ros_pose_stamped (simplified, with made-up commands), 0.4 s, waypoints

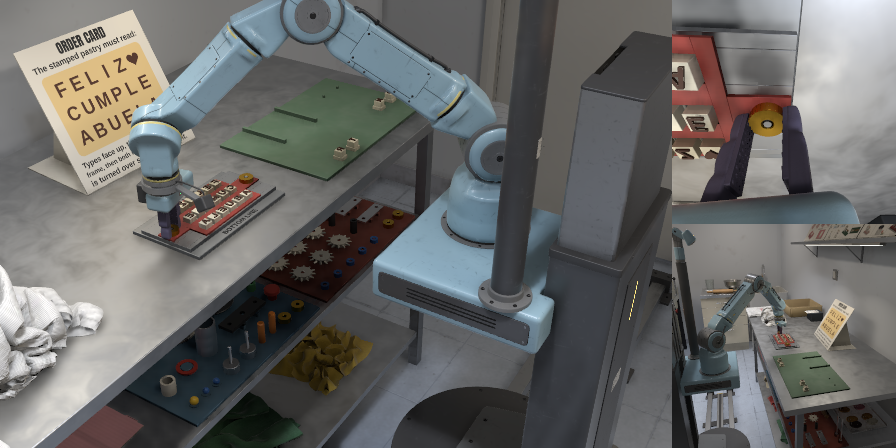R 507 381 885, 1 2 -100, -26 97 2, 25. Base. Camera -457 1304 1739, 46 -70 -55, -84 -54 -1
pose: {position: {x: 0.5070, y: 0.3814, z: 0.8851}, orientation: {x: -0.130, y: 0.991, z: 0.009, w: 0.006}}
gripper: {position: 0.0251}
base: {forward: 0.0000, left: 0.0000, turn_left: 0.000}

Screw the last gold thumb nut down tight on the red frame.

pose: {position: {x: 0.5088, y: 0.3803, z: 0.8861}, orientation: {x: 0.040, y: 0.999, z: 0.007, w: 0.004}}
gripper: {position: 0.0194}
